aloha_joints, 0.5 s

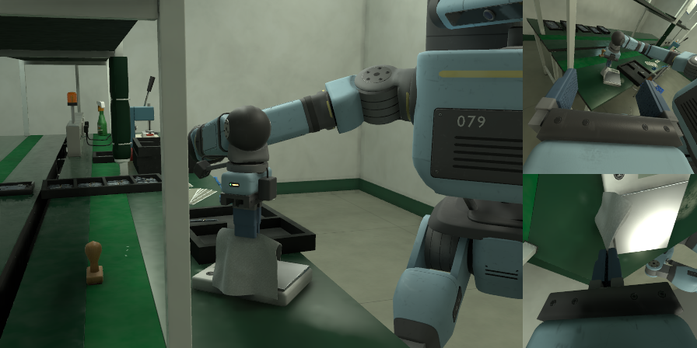R joints 56 60 -54 112 -104 102 -48, 531 -369 132, 0 0 -100, -100 -7 0, 2. L joints 54 32 -35 106 -67 54 -28, 577 84 372, 3 -100 -7, -99 -4 15, 94. Torso joints 182. Camera 1306 73 391, -87 -46 -18, -47 88 0
[0.947, 0.556, -0.615, 1.855, -1.166, 0.939, -0.489, 1.00, 0.976, 1.039, -0.943, 1.963, -1.808, 1.772, -0.833, 0.02, 0.182]

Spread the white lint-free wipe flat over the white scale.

[0.947, 0.556, -0.616, 1.856, -1.167, 0.939, -0.489, 1.00, 0.820, 1.182, -0.963, 2.147, -1.847, 1.631, -0.767, 0.00, 0.182]
